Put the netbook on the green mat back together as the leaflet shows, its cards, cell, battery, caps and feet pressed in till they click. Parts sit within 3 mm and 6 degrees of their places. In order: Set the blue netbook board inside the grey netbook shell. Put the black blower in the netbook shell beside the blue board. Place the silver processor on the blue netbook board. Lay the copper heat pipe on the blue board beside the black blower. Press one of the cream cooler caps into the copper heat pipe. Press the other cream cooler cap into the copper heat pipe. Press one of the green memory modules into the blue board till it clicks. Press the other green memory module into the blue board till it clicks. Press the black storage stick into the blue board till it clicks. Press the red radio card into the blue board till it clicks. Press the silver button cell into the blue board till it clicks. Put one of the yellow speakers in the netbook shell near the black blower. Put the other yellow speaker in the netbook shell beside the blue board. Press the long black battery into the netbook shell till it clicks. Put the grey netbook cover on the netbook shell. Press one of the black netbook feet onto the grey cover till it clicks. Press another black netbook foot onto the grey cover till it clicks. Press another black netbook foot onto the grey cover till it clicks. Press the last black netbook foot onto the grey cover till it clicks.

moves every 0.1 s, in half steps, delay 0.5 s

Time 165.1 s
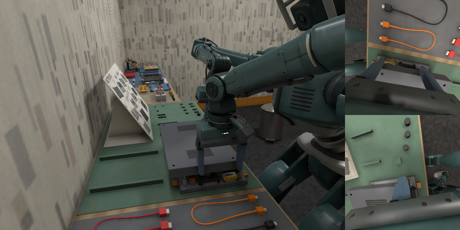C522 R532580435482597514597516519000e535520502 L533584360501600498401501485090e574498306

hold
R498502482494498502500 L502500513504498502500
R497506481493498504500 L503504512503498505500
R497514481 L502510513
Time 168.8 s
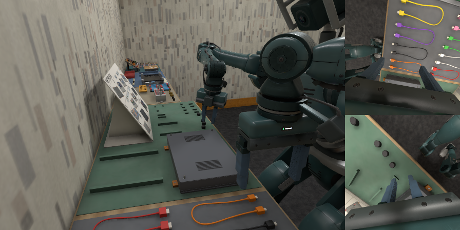C522 R534587445490599510588514454030e542526515 L545563323499600501401500485090e606515280

R498500511494536499500
R496500512494538499500
R494502513494538499500
R495502515494538499500e521498517
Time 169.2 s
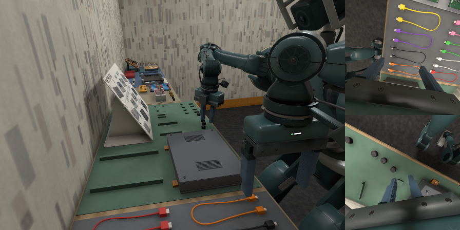C522 R533587448494600508572510432030e545527518 L545563319499600501401500485090e609517279

R495502515494536499500e521498517
R495504515494536499500
R495508518494536499500
R495520518496528501500
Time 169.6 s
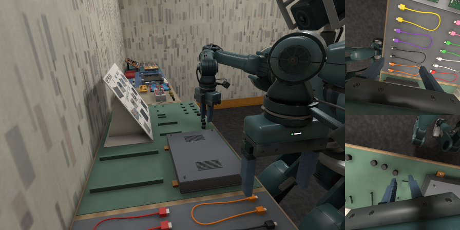C522 R532587451497600505551506414030e548529522 L546563319499600501401500485090e609517279

R495528515497516499500
R497522509
R498508504500502500500
hold
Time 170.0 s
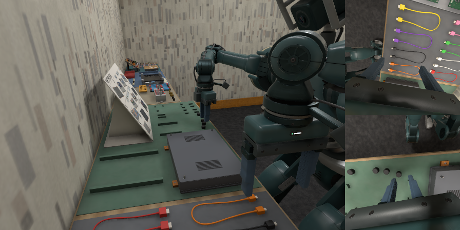C522 R531588454498600501527501404030e552529526 L545563319499600501401500485090e609517279

hold
R500510500
R502520499
R502526499
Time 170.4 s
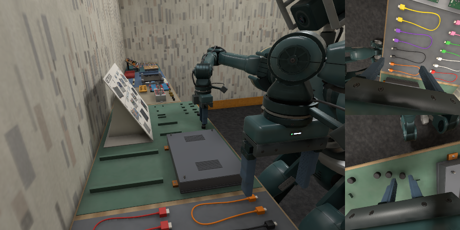C522 R530592457499600499516499401030e555532528 L545563319499600501401500485090e609517279

R500524500
R500520500
R500514500
R500508500
hold
